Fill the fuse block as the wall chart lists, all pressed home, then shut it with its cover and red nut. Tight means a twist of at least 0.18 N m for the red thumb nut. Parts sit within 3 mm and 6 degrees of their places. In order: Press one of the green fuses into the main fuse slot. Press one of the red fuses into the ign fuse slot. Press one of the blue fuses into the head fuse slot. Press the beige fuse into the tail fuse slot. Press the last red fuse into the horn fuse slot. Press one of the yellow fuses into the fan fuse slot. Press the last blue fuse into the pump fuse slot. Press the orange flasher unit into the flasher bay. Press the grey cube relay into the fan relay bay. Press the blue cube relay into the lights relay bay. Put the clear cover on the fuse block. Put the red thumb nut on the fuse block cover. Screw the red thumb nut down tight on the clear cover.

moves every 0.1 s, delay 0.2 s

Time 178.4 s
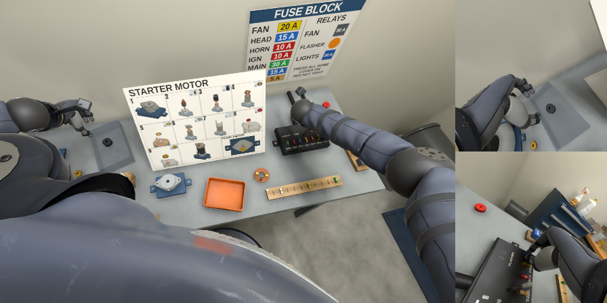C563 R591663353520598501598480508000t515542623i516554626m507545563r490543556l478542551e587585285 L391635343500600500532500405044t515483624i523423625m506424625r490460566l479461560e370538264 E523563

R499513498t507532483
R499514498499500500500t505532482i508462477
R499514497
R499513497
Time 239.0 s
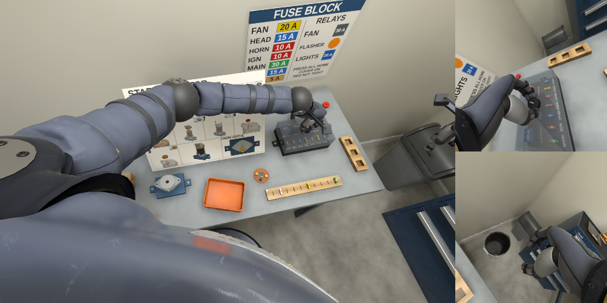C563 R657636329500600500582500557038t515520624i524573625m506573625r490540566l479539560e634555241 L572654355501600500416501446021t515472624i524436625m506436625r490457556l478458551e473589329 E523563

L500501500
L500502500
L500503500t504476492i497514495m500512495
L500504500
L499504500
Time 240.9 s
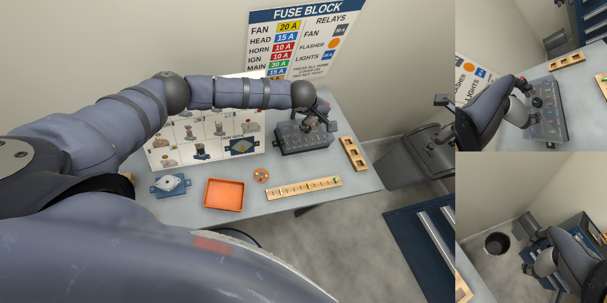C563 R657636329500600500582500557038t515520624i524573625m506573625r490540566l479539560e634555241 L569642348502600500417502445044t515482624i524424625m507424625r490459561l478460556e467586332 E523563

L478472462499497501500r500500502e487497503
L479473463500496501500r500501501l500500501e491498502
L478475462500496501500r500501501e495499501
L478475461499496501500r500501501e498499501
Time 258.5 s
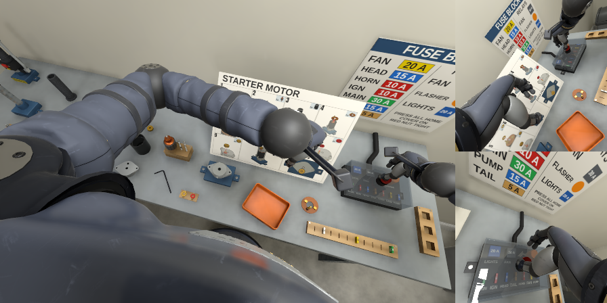C563 R627650310500600500563500577037t528524624i523576625m506576625r490540566l478539559e637561225 L545612306500600500425500433045t515483624i524423625m506423625r490460566l478461560e461584334 E523563

R498501487t480501498
Rt489500498
Rt506494502
R499500502t512493502 L498501502
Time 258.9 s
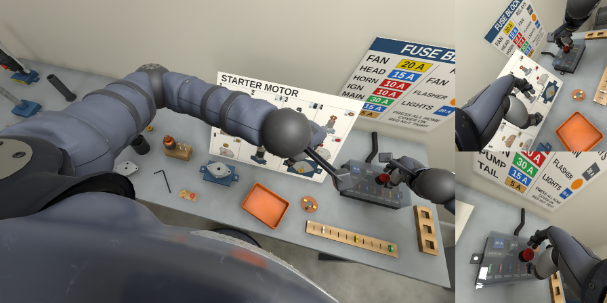C563 R624650307500600500564500577035t503525622i523576625m506576625r490540566l478539559e636561224 L544612306500600500425500433045t515483624i524423625m506423625r490460566l478461560e461584335 E523563

Rt511494502 L498500501
hold
hold
R501500499
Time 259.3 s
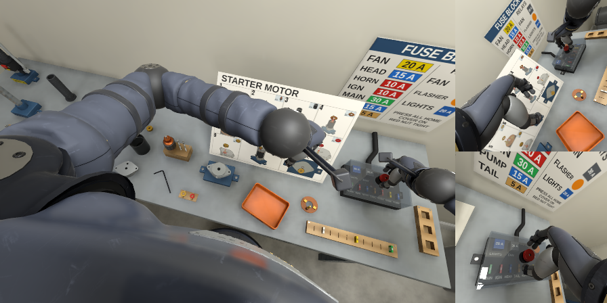C563 R624650307500600500563500577043t514518624i523576625m506576625r490540566l478539559e637561223 L544612306500600500425500433045t515483624i524423625m506423625r490460566l478461560e461584334 E523563

R501500499
L500500500
L500500500
hold
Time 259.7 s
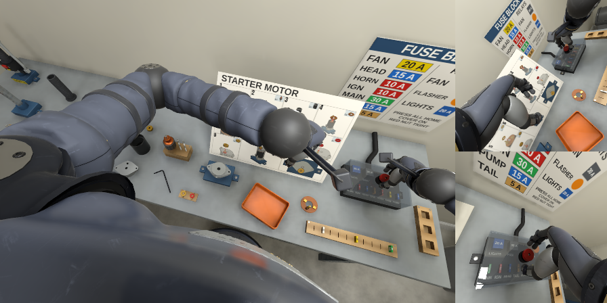C563 R624650307500600500564500577043t514517624i523576625m506576625r490540566l478539559e636561223 L544612306500600500425500433045t515483624i524423625m506423625r490460566l478461560e461584334 E523563

R500500499
R503500503500498500500e500497504
R508499511500494500500
R506498516501494500500
R499499514500497500500
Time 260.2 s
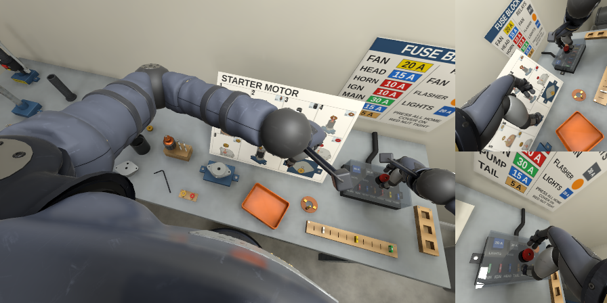C563 R624650307500600500563500578043t514517624i523576625m506576625r490540566l478539559e636561224 L544612306500600500425500433045t515483624i524423625m506423625r490460566l478461560e461584335 E523563

R497500513t502506500
R500500514t503509500
R505500512t503512500
R511500507t501514499
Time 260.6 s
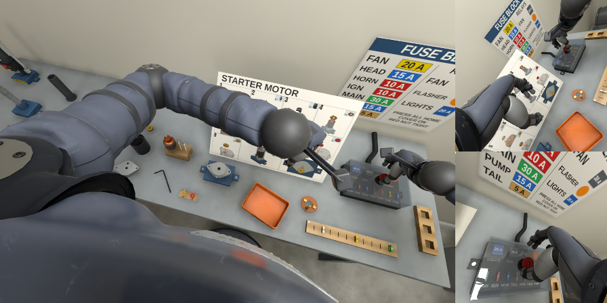C563 R625650313500600499558500581052t513509624i523576625m506576625r490540566l478539559e636561228 L544612306500600500425500433045t515483624i524423625m506423625r490460566l478461560e461584335 E523563

R515500501t498514499
R516500494t495511498
R515500489t491509499
R513501485t488504499
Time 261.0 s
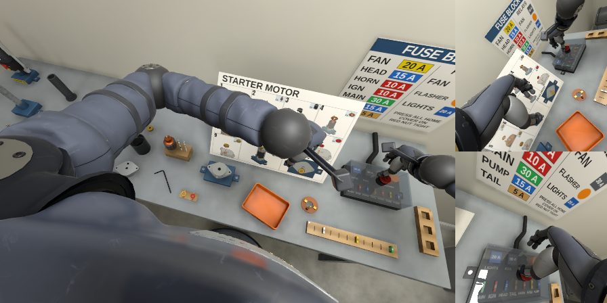C563 R628650315500600500558500581045t523516625i523576625m506576625r490540566l478539559e636561229 L544612306500600500425500433045t515483624i524423625m506423625r490460566l478461560e461584334 E523563

R504502485t488496500
R495502487t492492501
R489500493t496491501
R486500500t500490501
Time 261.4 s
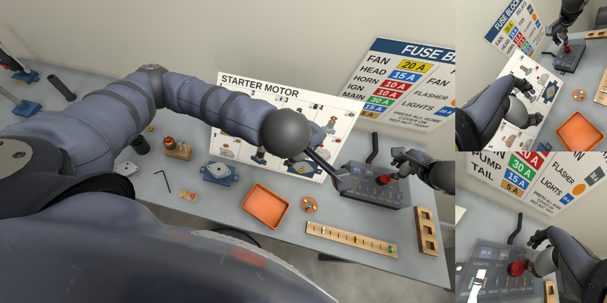C563 R631650311500600500558500581033t514528622i523576625m506576625r490540566l478539559e636560224 L544612306500600500425500433045t515483624i524423625m506423625r490460566l478461560e460584334 E523563

R487499506t502492501e499501509
R488500510t506494501e499500512
R491499514t509498502
R496499515t512503502
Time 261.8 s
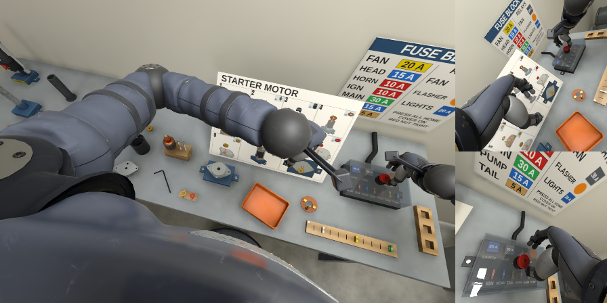C563 R627650310501600499558500581044t505517623i523576625m506576625r490540566l478539559e636560225 L544612306500600500425500433045t515483624i524423625m506423625r490460566l478461560e461584335 E523563

R503499513501500500500t512508501
R510500509t509512500
R515500501t504514499
R517500495t499514499
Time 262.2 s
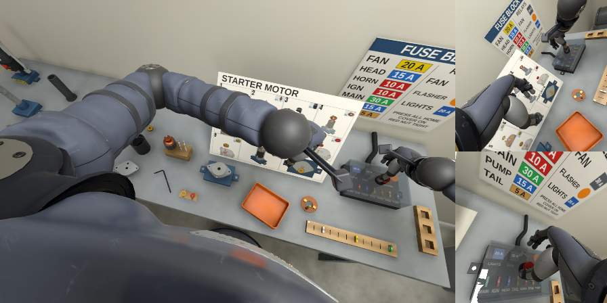C563 R625650315500600500558500582054t516507625i523576625m506576625r490540566l478539559e636561229 L544612306500600500425500433045t515483624i524423625m506423625r490460566l478461560e461584335 E523563

R515500490t495511499
R512500486t492508500
R507501484t488501500
R500502485t487493501
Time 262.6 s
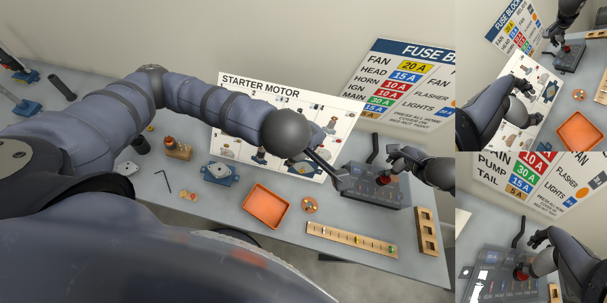C563 R630650314500600501558500581038t530523623i523576625m506576625r490540566l478539559e637560227 L544612306500600500425500433045t515483624i524423625m506423625r490460566l478461560e461584334 E523563

R492503489t485487502
R487502494t484480503
R484502500t487474504
R484501506t496472503
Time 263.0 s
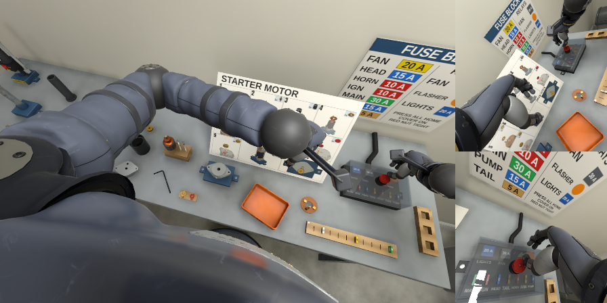C563 R630650311500600501558499581023t519538620i523576625m506576625r490540566l478539559e636560223 L544612306500600500425500433045t515483624i524423625m506423625r490460566l478461560e460584334 E523563

R487502509t503475503
R492502513t509482502e499499514 L498500501
R501501513t515493502e499499511
R509500509t515502502e500498503
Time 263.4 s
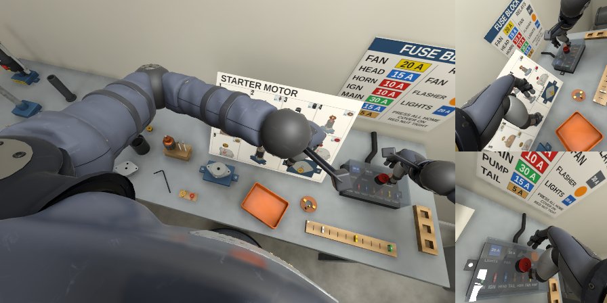C563 R625650313500600500558500582050t499510622i523576625m506576625r490540566l478539559e636561227 L544612307500600500425500433045t515483624i524423625m506423625r490460566l478461560e460584335 E523563

R514500502t514509502
R515500496t508515501
R515500492t503520500
R512501490t498524500
